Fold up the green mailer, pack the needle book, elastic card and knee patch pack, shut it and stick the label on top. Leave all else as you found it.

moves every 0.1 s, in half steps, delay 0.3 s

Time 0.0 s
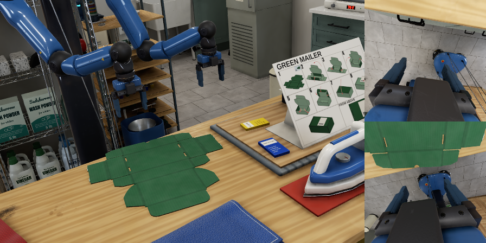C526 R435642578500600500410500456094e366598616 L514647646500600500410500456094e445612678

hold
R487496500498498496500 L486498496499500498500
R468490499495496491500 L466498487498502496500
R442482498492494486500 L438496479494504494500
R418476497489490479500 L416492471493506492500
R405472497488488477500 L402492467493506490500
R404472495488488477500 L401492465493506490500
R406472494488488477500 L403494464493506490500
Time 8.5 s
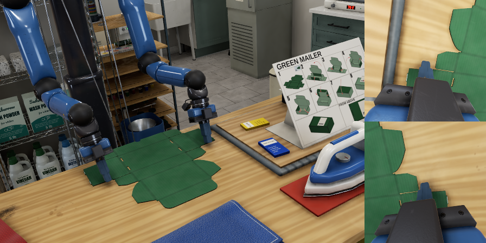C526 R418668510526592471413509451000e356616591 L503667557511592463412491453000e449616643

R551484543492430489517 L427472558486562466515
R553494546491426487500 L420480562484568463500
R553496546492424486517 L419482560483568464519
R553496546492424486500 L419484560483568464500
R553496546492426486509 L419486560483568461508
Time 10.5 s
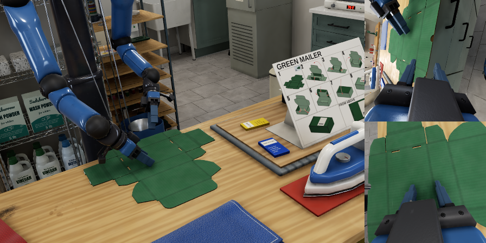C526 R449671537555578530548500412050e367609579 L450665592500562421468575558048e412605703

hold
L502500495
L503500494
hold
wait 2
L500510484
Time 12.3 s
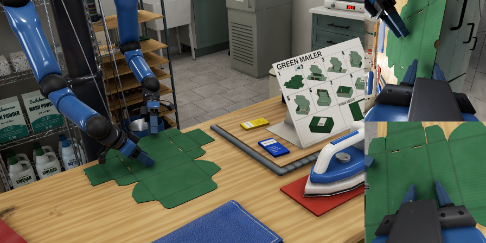C526 R449671537555578530548500412050e367610579 L450670580500562422468574559040e423610697

L524480453534500520500
L527492449539498522500
L527502449542498523500
R497516504 L525510450542500523500
L524518453536500519500
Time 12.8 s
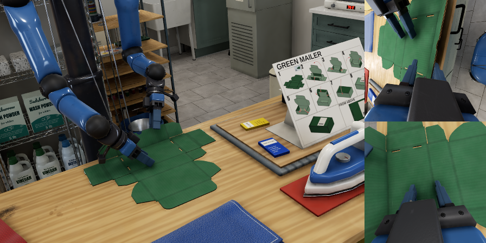C526 R449671537555578529548499412050e367610579 L454661572490579439460553575041e428616681

L523526458529500516500
L520530469523500513500
L512526480514500508497
L501510502
L493498520
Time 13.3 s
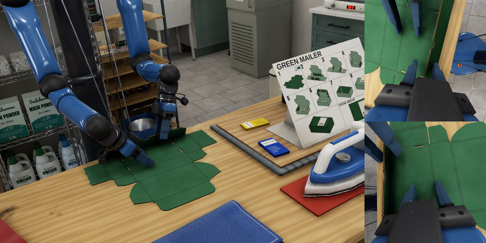C526 R449671536555578529548499412049e367609579 L460664561474592470453515587040e442618650

L482500535499502503490
L476504543502502508484
L476508543506500511500
L481508536507500512460
L488506520
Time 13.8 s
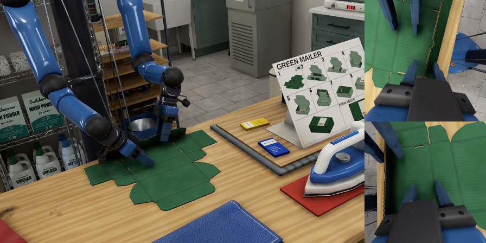C526 R449671536555578530548500412049e367610579 L459665563470592476452507588040e443618649

hold
L501502502503500501500
L501502502
hold
hold
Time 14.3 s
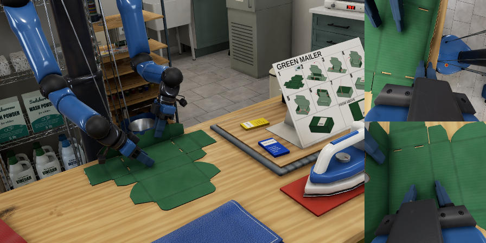C526 R449671537555578530548500412050e367610579 L455666571463591479453501588008e440618654

R496494502
R493470499502504504506
R486450478514520501500
R475448454530536500514
R465460432544550497500
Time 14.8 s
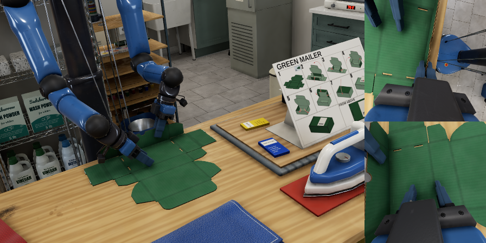C526 R448668537554578530547501412050e366610580 L455666571463591480453500588007e440618654

R460472419554562498517
R458476414556566499500
R458478411556566499509
R458480411558566498500
R458478411558568498509
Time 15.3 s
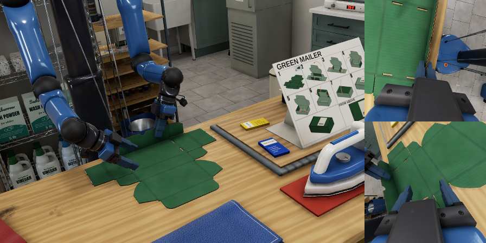C526 R440658521569566530507535406073e363609574 L455666571463591480452500588007e440618654

R458478411556568499500
R460486415555566497503 L497500499
R476508431554564498500 L490486494
R497532456552562499500 L484468491
R510540481540548499500 L477452487
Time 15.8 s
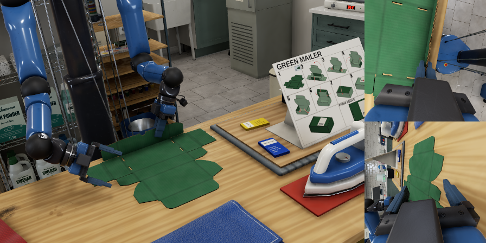C526 R428652496584552512459577451094e357605564 L455666571463591480452500588007e440618654

R514536497524530498500 L471440484
R511522503512514500500 L470436482
R504508503 L470438482
L474448485
R503500501 L479460491
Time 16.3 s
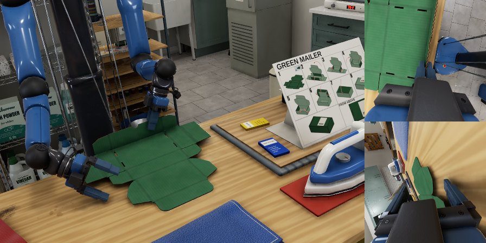C526 R428660488587550494451587503094e356605563 L449654568464591480452500588007e440618652

R516500500 L488478495
R535498501
R549496503499500498500
R556492506500500496500
R552482512498500488500
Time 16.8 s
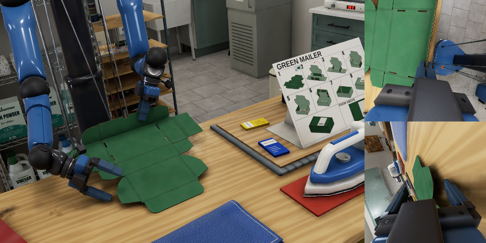C526 R431661487586550494450587504094e356604563 L443644565463591480452500588007e441618648

R543474520498500480500 L500502500
R535472522500500479500 L498516501
R528474519499500482500 L496532502498506501500
R517484511499500489500 L496548505499508503500
R507494505 L498556505499508503500
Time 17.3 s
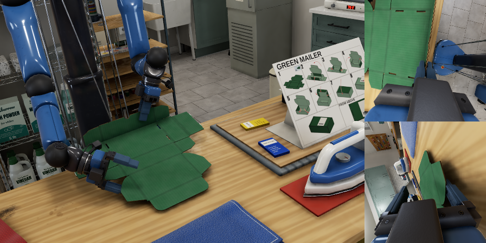C526 R445656491592539493461592503094e362603563 L444645565464591480450500587007e441618648

R504498503501500497500 L498560505498510501500
L498560505500510500500
L497554506501510502500
L496542509503508501540
L496524509504508498540
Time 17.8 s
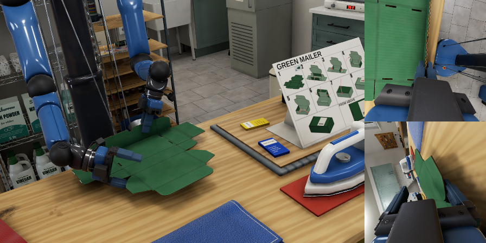C526 R448654493594534493466594502094e362604564 L444660566463591480453501588009e440618652

L496510505502508499540
R500498500 L497504504502506499540
L499502503502504499540
L500500500502502499540
L500498500502502499540
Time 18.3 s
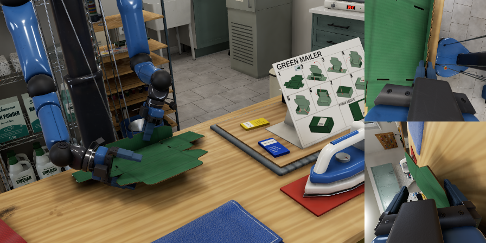C526 R448654492594534493466594502094e362604564 L444666567462590481455500590023e439618653

L500498500500502500531
hold
hold
L499502498503498501500
L495512491506496503500
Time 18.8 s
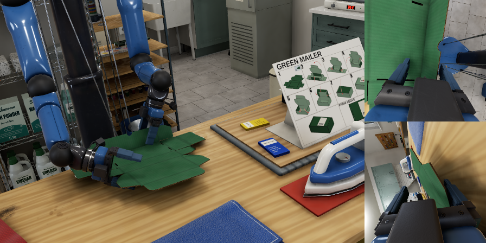C526 R448654492594534493466594502094e362604564 L444666567462591482457500590080e440618653

L493522483512494505500
L492526477513494507500
L491526480513494507500
L491522487510496506500
hold
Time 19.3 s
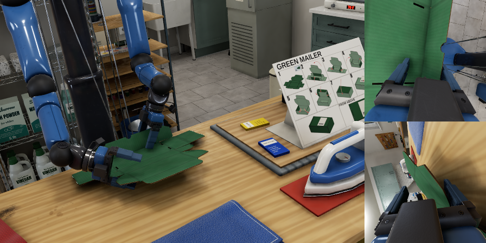C526 R447654493594534493466594502094e362604564 L443669563460591487453492588078e441617647

hold
hold
R504490495491498496500
R508480498478496489490
R503472510464494481500
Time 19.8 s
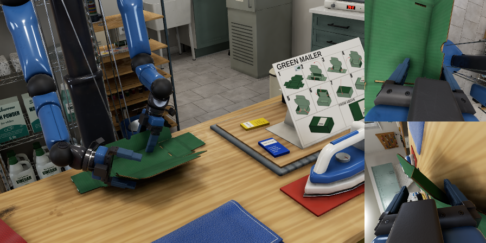C526 R447654493594534493467594502094e362604564 L442670562459590488451489587078e442617645

R491468521455492476479
R481472528451486477500
R479478532450482479485
R479484532451478486500
R480488529451474490491
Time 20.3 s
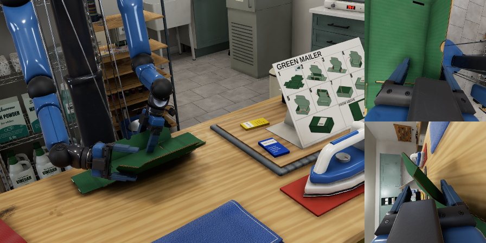C526 R447647496598516491482594471074e360606568 L443670561459590487451490587079e442617645

R480486527451470493500
R482484526451468495492
R484482520452466496500
R485484518454464500492
R485484518456462503500
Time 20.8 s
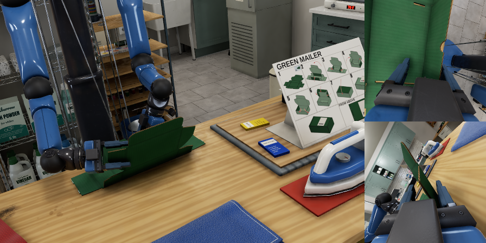C526 R441643505599505511504570429049e358606567 L442670561459590488451490587079e442617645

R486484521457462505493
R487482523457462510500
R489484526457464512496
R489484531454470516500
R490486533455476518500
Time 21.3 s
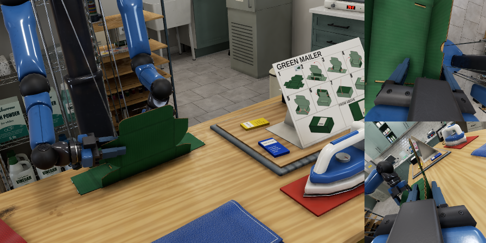C526 R436638511590518540532535412034e359601558 L442670561459590488451490587079e442617644

R496488530458484516500 L497514504504502503500
R506492524466490514494
R521498514480496509500
R531502503490498503476
R522502499
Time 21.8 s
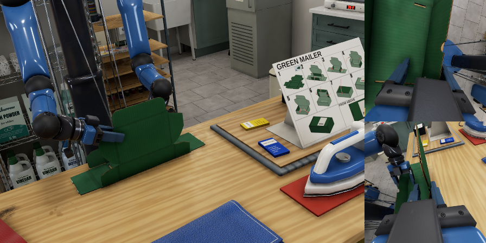C526 R434634519575549545549504413025e360605565 L442670561459590488452490587079e442617644

hold
hold
R504504503
R505508502
R505512502
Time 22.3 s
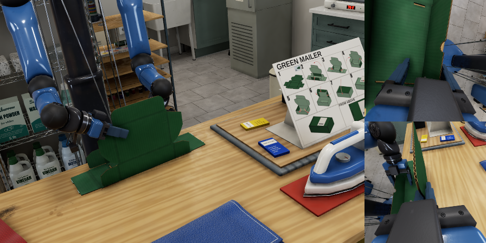C526 R438633520573555542551499414007e362606567 L442670561459590488452490587079e442617645

hold
R504512503
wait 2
L506494503502500504500
L519472506497498504500
L533444502491498500500
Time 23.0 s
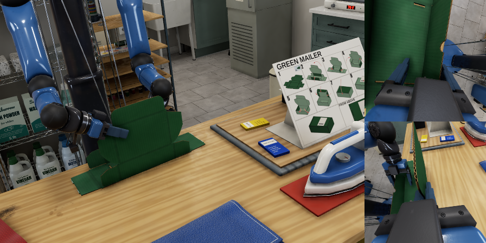C526 R438634520573554542551498414007e362605567 L442670561459590487452490587079e442617645

L544430501487496500490
L557434501486492503500
L572448498485490506467
L587472493485486510500
L599496489486482517460
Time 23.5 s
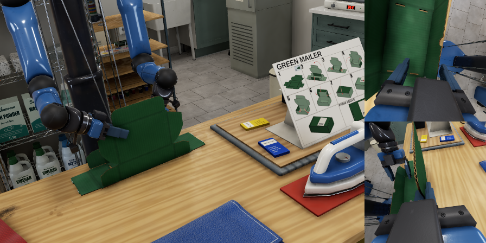C526 R438634519573554542551498414007e362605567 L450658562459589479449497586080e443617647

L604504487485480519460
L603504485485480518460
L600510475485478518470
L594516463485476518477
L568528440487472514500
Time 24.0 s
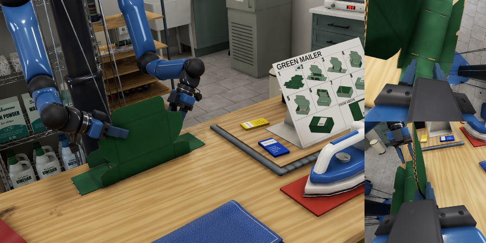C526 R438634520573554542551498414007e362605567 L473653560453580462438500578037e451616644

L538538420490472507500
L505542425493478504500
R502512504 L479540441495486503500
L464536458498492501500
L458528477
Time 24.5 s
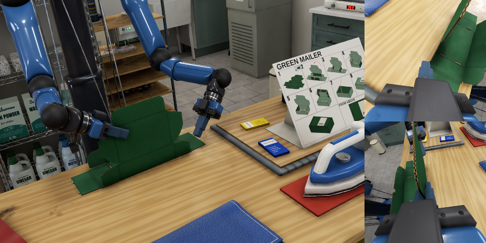C526 R438634520573554542551498414007e362605567 L494659547453566441421499562000e463611636

L460520506
L468510529
L471504543
L470502546
L461502537
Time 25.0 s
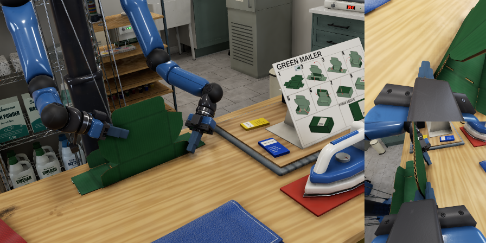C526 R438634519573554542551498414007e362605567 L485667539457565437417500556000e460612634

L452500524
L447500506
L449502489
L455502472
L463502461
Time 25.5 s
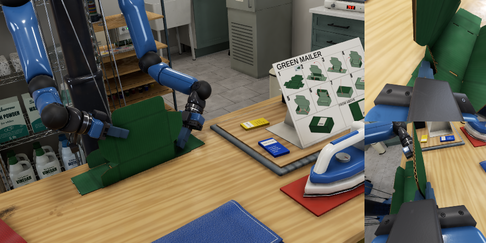C526 R438634520572554542551498414007e362605567 L474668549457565437417500556000e448617647

L480500459
L493500467
L503500496
L507500530
L521498555
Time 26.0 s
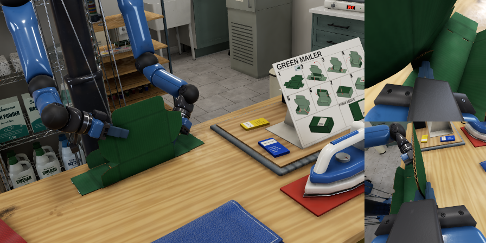C526 R438634520572554542551498414007e362605567 L464668542457565437417500556000e447617645

L534496566500500500510
L542498573503504496508
L543500579510508493532
L530506593522520481500
L514512606534530470540
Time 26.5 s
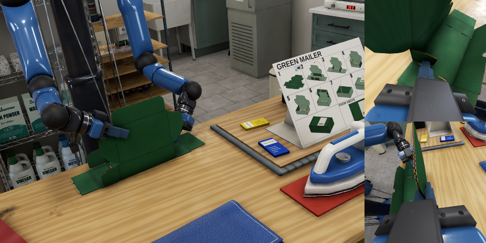C526 R438634520573554542551498414007e362605567 L469667553457565437418500557000e445618652

L500512609538532466540
L489510606536532467540
L474506594532530467540
L462502580527526470535
L453502555521520475500
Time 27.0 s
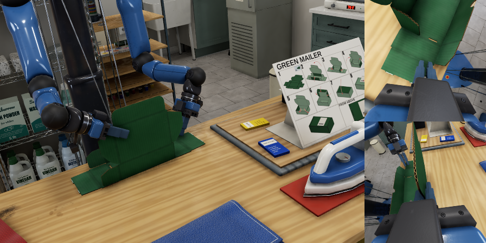C526 R438634520573554542551498414007e362605567 L475669577462584461430502572017e441619657

L451502527516516480500
L457500492510510490500
L467500464
L478502448
L487502443
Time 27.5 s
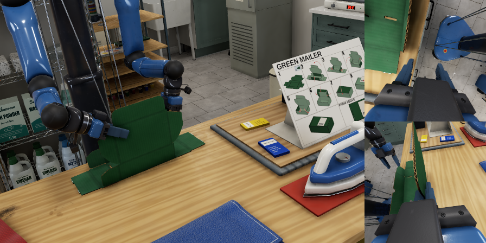C526 R438634520573554542551498414007e362605567 L464669596481597488448501585066e431618669

L495504441
L499508439501502502500
L491510441
L479510445504504503482
L465510453
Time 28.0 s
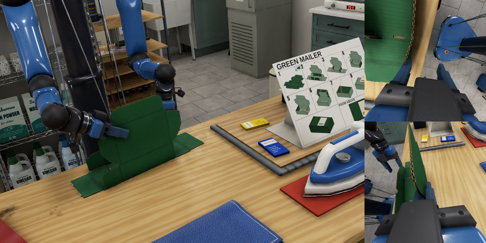C526 R438634520572554543552497415009e362605567 L460668582483598488447501585066e438619659

L463500457500502500460
L466498466500502500460
L474500473501502502460
L486500483499500503460
L496500493498500501462
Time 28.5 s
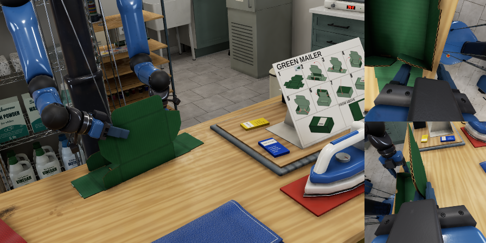C526 R438634520572555542552498414008e362605567 L452670568483598490449500586059e440618650

L499500498500500500500
hold
hold
hold
hold
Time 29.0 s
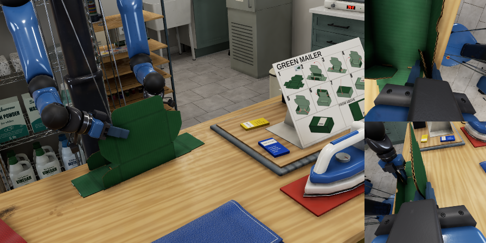C526 R438634520572555542552498414008e362605567 L450669566482598490449500586027e440618649

hold
L500500500
hold
hold
hold
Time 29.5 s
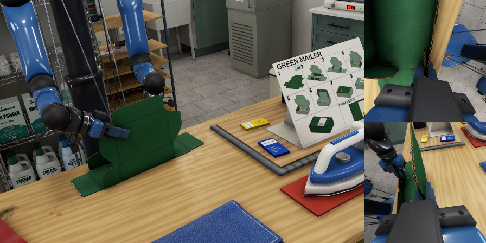C526 R438634520572555542552498414008e362605567 L450669565482598489448500585011e440618649

L498500501500504500540
L498500501500504500540
L497500499501504502540
L497500499501504502540
L498500501501504502540
L500500500500502500540
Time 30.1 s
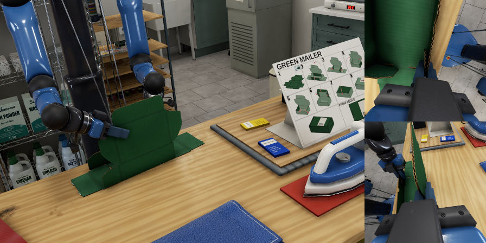C526 R438634520572555542552498414008e362605567 L450669565483598489447500585011e440618649

L502500499500502500540
L502502499500502500535
hold
hold
hold
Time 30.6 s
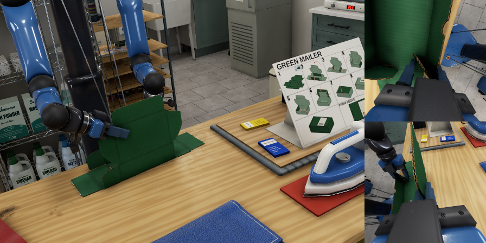C526 R438634520572555542552498414007e362605567 L450669565482598489449500586056e440618649

hold
L502488499504498495500
L504468498509496488500
L507450496513496482500
L513438495514496476500
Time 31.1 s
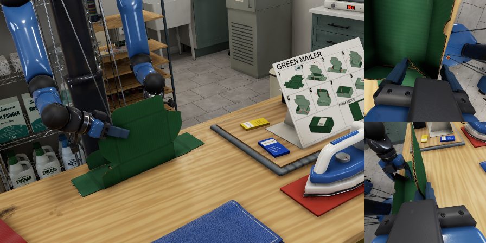C526 R438634520572555542552498414007e362605567 L450669566484598490449500586085e440618648

L526450493512496480500
L540478485
L544500476504498498500
L536508467
L529508461
